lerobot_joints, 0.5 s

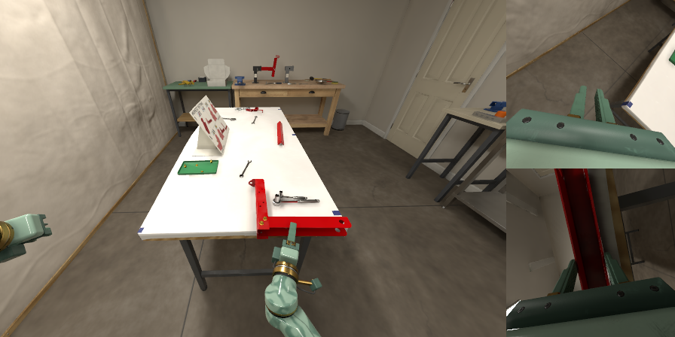R joints 7 2 -35 96 -71 -62 13, 523 -131 27, 95 -30 -1, 0 0 -100, 49. L joints 45 107 -54 129 61 -65 -76, 423 531 159, 55 38 -74, 58 -81 1, 17. Torso joints 279. Base. Head 0 35. Camera 178 1 531, 82 0 -57, 0 -100 0
{"right_j1.pos": 6.7, "right_j2.pos": 1.9, "right_j3.pos": -35.3, "right_j4.pos": 96.3, "right_j5.pos": -71.2, "right_j6.pos": -62.0, "right_j7.pos": 13.2, "right_grip.pos": 44, "left_j1.pos": 44.6, "left_j2.pos": 106.6, "left_j3.pos": -53.7, "left_j4.pos": 129.1, "left_j5.pos": 60.9, "left_j6.pos": -64.7, "left_j7.pos": -76.0, "left_grip.pos": 16, "t1.pos": 279.1, "forward.pos": 0.0, "left.pos": 0.0, "turn_left.pos": 0.0, "pan.pos": 0.1, "tilt.pos": 35.1}

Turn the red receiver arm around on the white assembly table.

{"right_j1.pos": 7.5, "right_j2.pos": 2.4, "right_j3.pos": -37.1, "right_j4.pos": 99.3, "right_j5.pos": -71.1, "right_j6.pos": -63.7, "right_j7.pos": 1.0, "right_grip.pos": 35, "left_j1.pos": 44.7, "left_j2.pos": 106.7, "left_j3.pos": -53.8, "left_j4.pos": 129.2, "left_j5.pos": 60.8, "left_j6.pos": -64.5, "left_j7.pos": -75.9, "left_grip.pos": 16, "t1.pos": 279.4, "forward.pos": -0.1, "left.pos": -0.1, "turn_left.pos": 0.0, "pan.pos": 0.0, "tilt.pos": 35.1}
